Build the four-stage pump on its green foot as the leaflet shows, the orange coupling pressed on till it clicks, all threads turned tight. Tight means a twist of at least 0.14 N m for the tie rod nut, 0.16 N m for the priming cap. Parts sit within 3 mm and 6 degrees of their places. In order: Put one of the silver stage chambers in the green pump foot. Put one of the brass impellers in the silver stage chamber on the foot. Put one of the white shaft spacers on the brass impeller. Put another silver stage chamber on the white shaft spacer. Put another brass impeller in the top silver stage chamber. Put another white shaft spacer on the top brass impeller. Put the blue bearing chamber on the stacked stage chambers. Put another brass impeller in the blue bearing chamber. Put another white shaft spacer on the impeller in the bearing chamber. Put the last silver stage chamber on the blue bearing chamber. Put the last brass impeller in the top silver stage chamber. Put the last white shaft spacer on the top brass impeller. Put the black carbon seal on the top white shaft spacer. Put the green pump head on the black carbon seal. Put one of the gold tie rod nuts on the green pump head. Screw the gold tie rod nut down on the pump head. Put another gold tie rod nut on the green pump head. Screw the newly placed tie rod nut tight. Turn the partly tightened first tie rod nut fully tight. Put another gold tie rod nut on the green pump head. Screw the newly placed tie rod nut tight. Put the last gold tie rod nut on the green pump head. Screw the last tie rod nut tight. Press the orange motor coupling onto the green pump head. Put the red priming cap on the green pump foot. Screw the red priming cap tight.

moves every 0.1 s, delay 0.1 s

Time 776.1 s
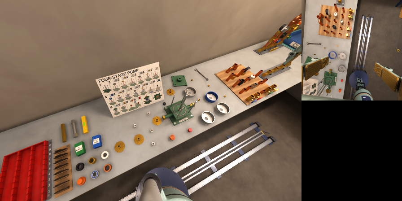C559 R668585326500600500543500410176e594455246 E565559

hold
B499500504
B496500514
B492500527
B488500540
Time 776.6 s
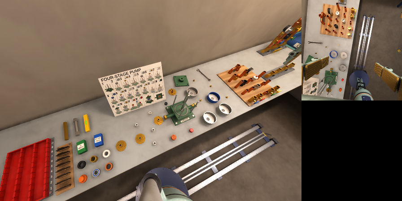C559 R668585326499600500543500410176e594455246 E565559

B485501552
B483502561
B481502568
B480503572
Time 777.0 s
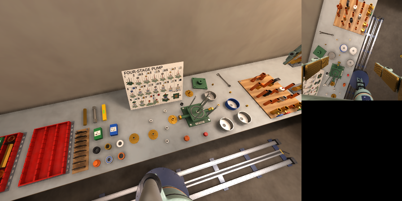C559 R668585326500600499543500410176e593455246 E565559

B480505574
B481506574
B483506571
B485507564
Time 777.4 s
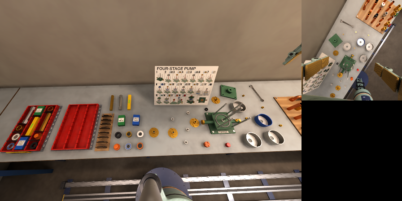C559 R668585326501600499543499410176e594455246 E565559

B487507556
B490505546
B493504534
B496503520
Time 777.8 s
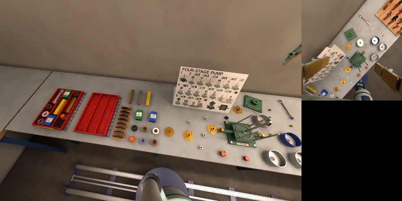C559 R668585326501600499543498410176e593455246 E565559

B499501508
hold
hold
hold
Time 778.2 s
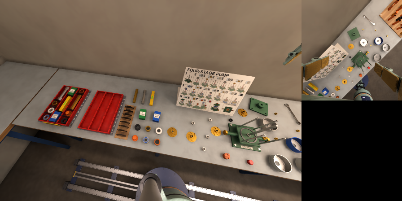C559 R668585326500600500543500410176e593455246 E565559

hold
hold
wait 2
R500501500e501496502
Re502493503
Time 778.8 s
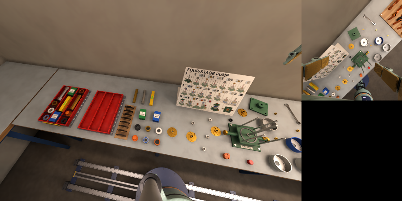C559 R668585326500600500543500410176e594455246 E565559

Re502492503
Re503492503
Re503490503
Re503488504
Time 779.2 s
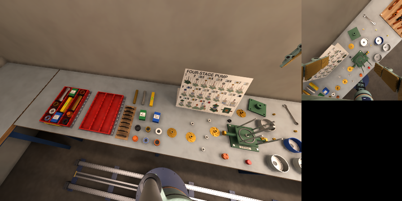C559 R668590326500600500543500410176e595456247 E565559

Re504487505
Re504485505
Re505485506
Re505485506
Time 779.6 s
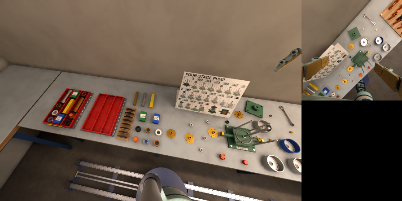C559 R668598326500600500543500410176e597457250 E565559

R500501500e505485506
Re505485506
Re505485506
Re505485506
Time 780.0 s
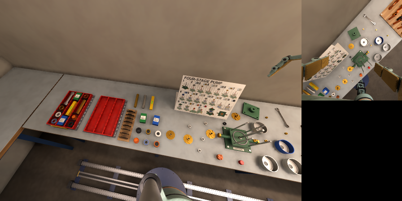C559 R668608326500600500543500410176e600461252 E565559

Re506485506
Re506485507
Re506485507
Re506485507
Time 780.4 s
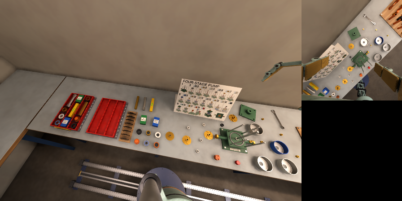C559 R668616326500600500543500410176e603462255 E565559

Re506486507
Re506486507
R500499500e506486507
Re505488506
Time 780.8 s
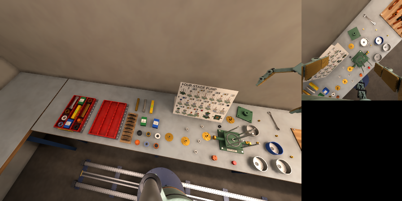C559 R668625326500600500543500410176e606466259 E565559

Re504491505
Re503493504
Re502494503
R500498500
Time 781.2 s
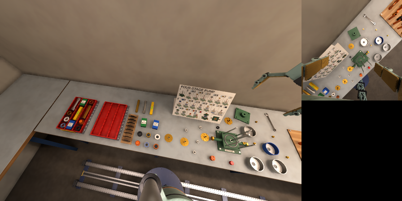C559 R668631325500600500543500410176e607469261 E565559

Re501496501
hold
hold
hold
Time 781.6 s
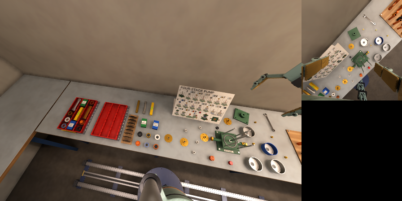C559 R668632326500600500543500410176e608469261 E565559

hold
E498500
E484499
E458497
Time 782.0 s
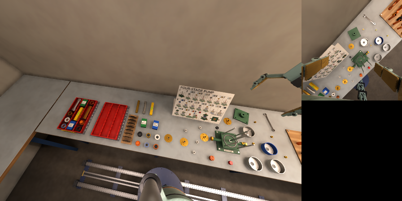C559 R664632331500600500546500411176e607469264 E563559

E425495
E393494
E369492
E356491
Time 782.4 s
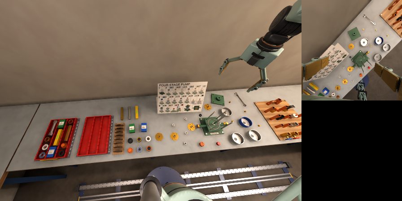C558 R615633383500600500576500435176e586470299 E541557

E354491
E365492
E387493
E419495
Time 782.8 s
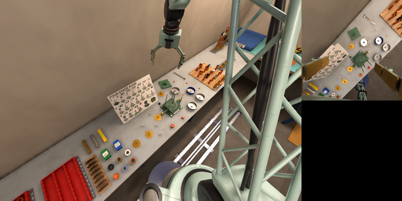C555 R509634417500600500599500488176e532471332 E507555

hold
hold
hold
hold
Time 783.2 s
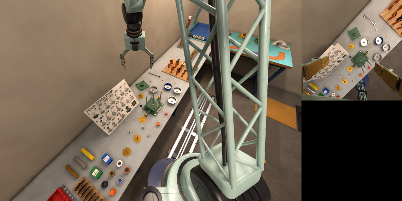C555 R479634416500600500600500504176e515471335 E498555

hold
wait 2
R506502500500499500460
R514505500500497500460
R527510499500494500460
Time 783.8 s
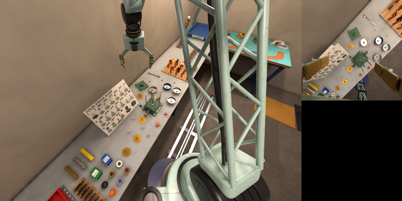C555 R481635416500600500600500506169e517471336 E498555

R537514498500491500460
R544518498500489500460
R547521498500488500473
R547524498500488499500
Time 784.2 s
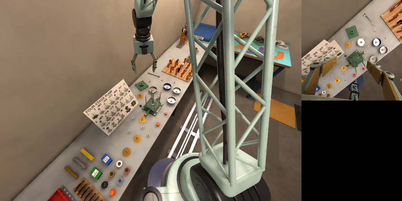C555 R497641415499600500598501520111e525471339 E498555

R547525498500488499500
R546527498500489499500
R545529497500489499500
R543530498501488498500
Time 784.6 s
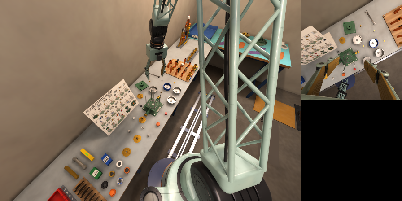C555 R518653414499600499593501537106e535475346 E498555

R542532498501488498500
R540534498500488499500
R539536499500488499500
R536539499501489498500
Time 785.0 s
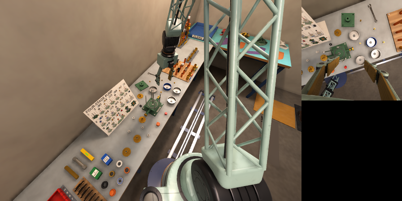C555 R536668413499600499584502554106e545482356 E498555

R533541498501489498500
R530543498501488499500
R527545499501488499500
R522547499501489499500
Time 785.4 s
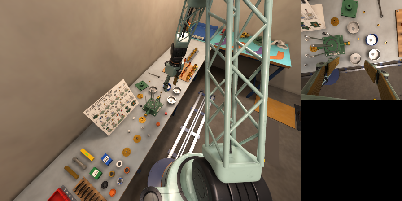C555 R552689413499600499571501570106e553495368 E498555

R518548499501489499500
R514548499501489499500
R509546499501489499500
R504537500501492499500
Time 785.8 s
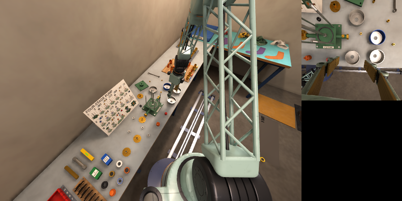C555 R558707412499600499560501580106e558512380 E498555

R502526500501495499500
R500516499
R500511500
R500506500
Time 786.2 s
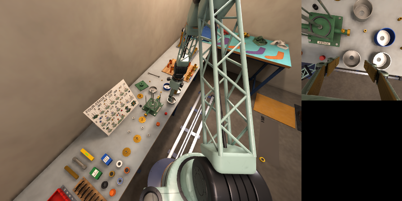C555 R558719412500600500554500584106e558519385 E498555

hold
hold
hold
hold
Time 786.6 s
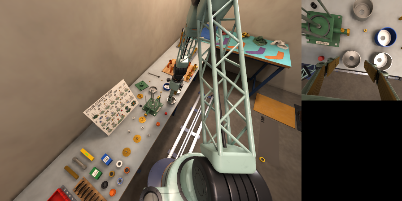C555 R558719412500600500554500584106e558520385 E498555

R500507500
R500513499
R499518499
R499518499
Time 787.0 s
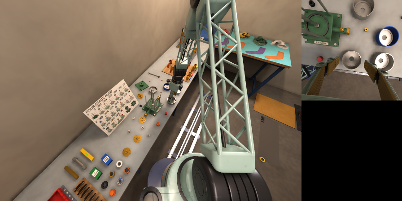C555 R558724412500600500554500584106e558524387 E498555

R500516500
R500512500
R500507499
hold
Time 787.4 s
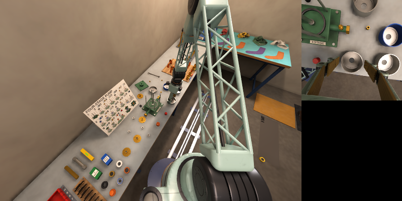C555 R558730412500600500554500584106e558529390 E498555

hold
hold
R500500500500500500476
hold
hold
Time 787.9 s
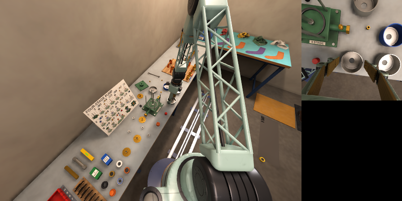C555 R558729412500600500554500584105e558529390 E498555

hold
hold
hold
hold
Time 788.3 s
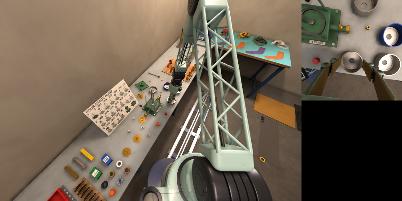C555 R558729412500600500554500584088e558529390 E498555

hold
R500493500500500500490
R500484500
R499470500
R498458500
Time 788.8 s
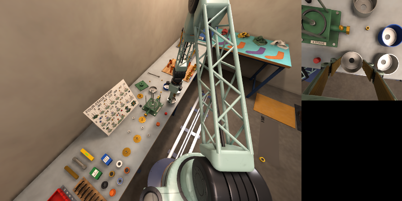C555 R558725412500600500554500584088e558523387 E498555

R494449498
R491446496
R486447496
R483448495
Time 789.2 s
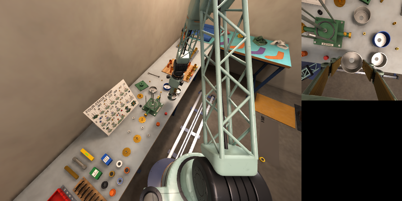C555 R555703411500600501554499584088e555503374 E498555

R479449493
R475451492
R470454491
R467457490
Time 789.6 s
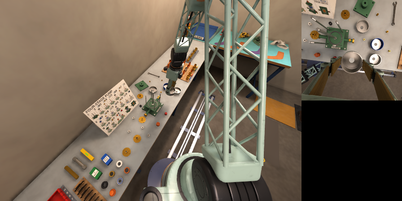C555 R544678407501600501554499584088e547485359 E498555

R463460488
R460463487
R456470486
R453477485
